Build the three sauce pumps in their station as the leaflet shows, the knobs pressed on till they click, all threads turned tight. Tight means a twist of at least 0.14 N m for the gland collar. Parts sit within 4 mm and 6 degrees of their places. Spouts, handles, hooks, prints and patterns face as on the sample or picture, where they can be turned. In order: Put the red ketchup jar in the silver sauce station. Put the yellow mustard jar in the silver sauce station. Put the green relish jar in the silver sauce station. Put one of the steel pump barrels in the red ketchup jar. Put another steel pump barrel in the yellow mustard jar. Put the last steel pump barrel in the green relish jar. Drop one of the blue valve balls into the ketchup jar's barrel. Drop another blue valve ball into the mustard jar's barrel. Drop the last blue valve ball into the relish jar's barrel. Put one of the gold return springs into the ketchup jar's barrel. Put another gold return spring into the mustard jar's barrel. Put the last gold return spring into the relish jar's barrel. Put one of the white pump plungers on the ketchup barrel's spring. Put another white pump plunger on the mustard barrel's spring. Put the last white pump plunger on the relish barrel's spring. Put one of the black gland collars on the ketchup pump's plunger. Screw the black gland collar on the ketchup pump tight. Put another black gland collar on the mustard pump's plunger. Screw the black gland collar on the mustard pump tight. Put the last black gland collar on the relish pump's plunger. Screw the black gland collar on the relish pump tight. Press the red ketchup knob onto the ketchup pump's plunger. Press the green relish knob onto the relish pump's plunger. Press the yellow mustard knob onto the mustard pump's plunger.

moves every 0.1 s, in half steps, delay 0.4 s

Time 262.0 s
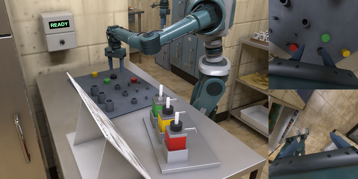C528 R553604701500600500525500597110e625542723 L472634565500600501410500543058e516579504

L500500500
hold
L501502498500498500500
L498512499500488500500
L498526499502480501500
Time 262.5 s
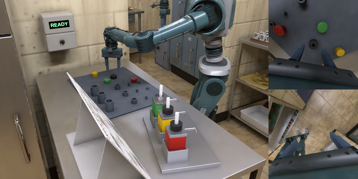C528 R553604701500600500525500597110e625542723 L467638577500600501403499524058e512581517

L498542499502486501500
L499550497
L500544500
L500532500
L500516500500500500500
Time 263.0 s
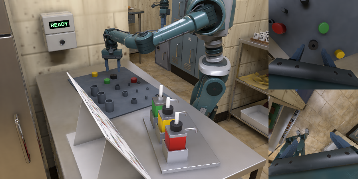C528 R553604701500600500525500597110e625542723 L467641577500600501401499516058e513582517

L500506500
hold
L500500500500500500475
hold
hold
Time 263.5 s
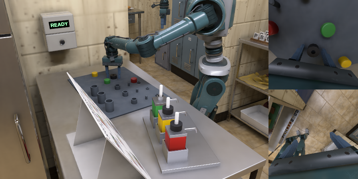C528 R553604701500600500525500597110e625542723 L467650577500600501401499514058e514587518

hold
hold
hold
L500500500500500500493
L500500500500500500504
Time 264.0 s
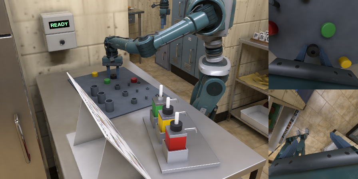C528 R553604701500600500525500597110e625542723 L466650577500600501401499514038e514587518

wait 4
L509482484500496500500
L519464467500492500500
L532450444500486500500
L542444427500480500500e526470414
L548444415500476500500
L549446410498474499500
L550452409499472497500
